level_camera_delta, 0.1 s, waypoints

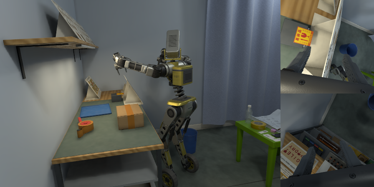R 233 237 2301, -19 93 32, 75 35 -56, 54. L -203 236 1995, 17 87 47, 94 -28 18, 70. Base. Camera 556, -1 23 97, 100 6 0

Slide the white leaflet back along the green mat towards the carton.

R498500501500501499500 L500500498500500500500 B508500476
